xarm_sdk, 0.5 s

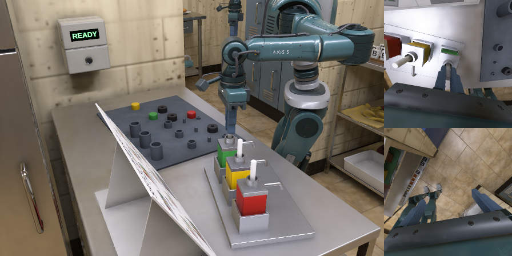R 332 -380 1088, 0 0 -100, 0 -100 0, 110. L 195 604 1053, 1 1 -100, 40 -92 0, 11. Base. Camera 73 1440 1475, 24 -86 -45, -97 -25 -2
right.set_servo_cartesian([332.1, -380.0, 1087.7, -180.0, 0.0, 0.0])
right.set_gripper_position(850)
left.set_servo_cartesian([194.5, 603.7, 1053.0, -179.9, -0.8, 23.5])
left.set_gripper_position(85)
base.move(0.0, 0.0, 0.0)

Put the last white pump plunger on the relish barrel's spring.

right.set_servo_cartesian([332.0, -379.7, 1088.0, -180.0, 0.0, 0.0])
left.set_servo_cartesian([194.8, 603.7, 1049.2, -179.9, -0.7, 23.5])
left.set_gripper_position(63)
base.move(0.0, -0.1, 0.0)
